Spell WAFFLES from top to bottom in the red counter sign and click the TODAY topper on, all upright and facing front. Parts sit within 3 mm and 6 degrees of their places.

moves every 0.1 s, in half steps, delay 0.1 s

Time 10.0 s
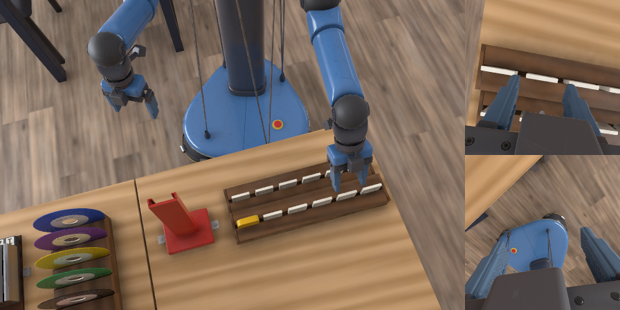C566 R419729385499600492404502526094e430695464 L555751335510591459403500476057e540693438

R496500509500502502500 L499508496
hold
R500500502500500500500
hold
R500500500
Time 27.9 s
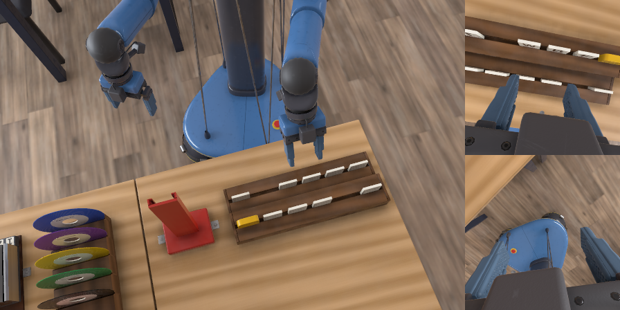C566 R418729387499600492404501528094e431695467 L529730346510591459403500476059e536695447

L583556528
L583554528
L583556528
L579554527
L570552523
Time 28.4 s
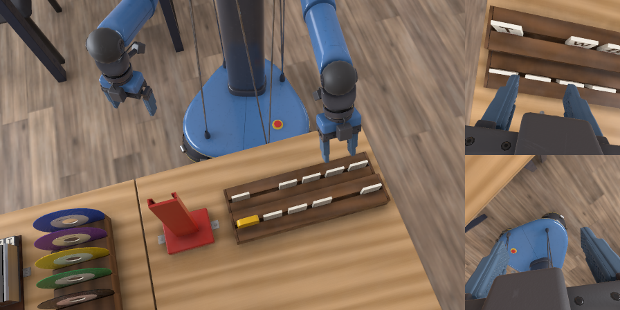C566 R418729387499600492404501528094e431695467 L552746354510591459403500476059e538695458

L556546515
L543538510
L525528503
L510518500
L504508497
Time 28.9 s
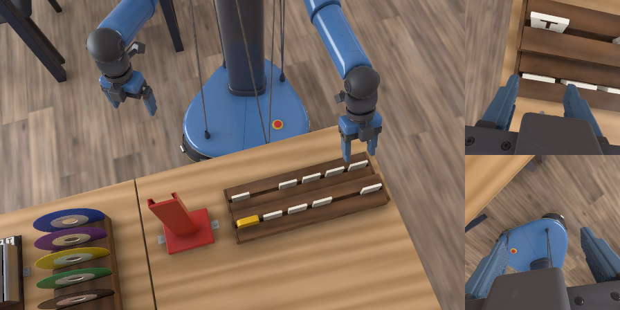C566 R418729387499600492404501528094e431695467 L566758358510591459403500476059e538695458

hold
hold
hold
L502506498
L505516495500498500500
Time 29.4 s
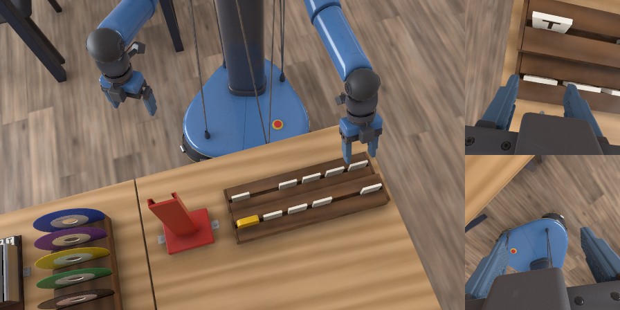C566 R418729387499600492404501528094e431695467 L567759358510591459403500476059e538695458

L505524493
L504530491
L502530491
L503524493
L501514496
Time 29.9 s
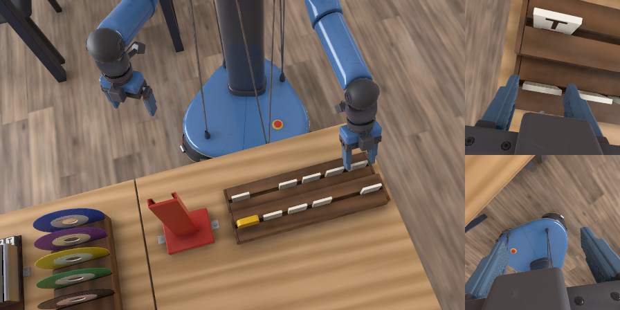C566 R418729387499600492404501528094e431695467 L568766356511591459403500475059e539695455

L500508500
L500504500
hold
hold
L500500500500500500481
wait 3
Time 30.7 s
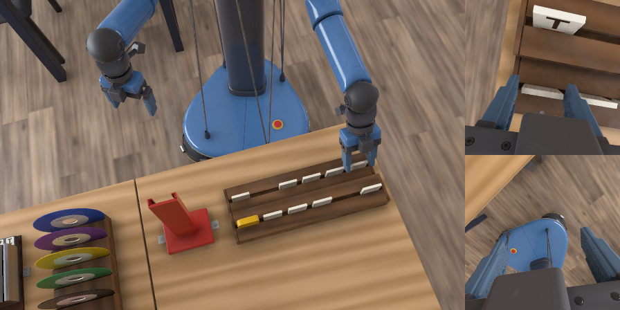C566 R418729387499600492404501528094e431695467 L568768355511591459403500475059e539695453

hold
hold
L500498500
L500488502
L498474502
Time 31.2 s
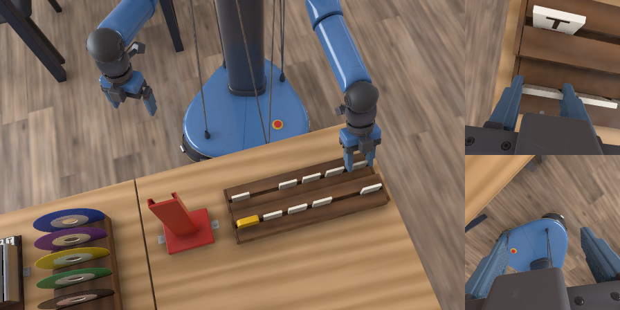C566 R418729387499600492404501528094e431695467 L568768355511591459403500475049e539695453

L494450499
L487430494
L467420488
L445420480
L430428475
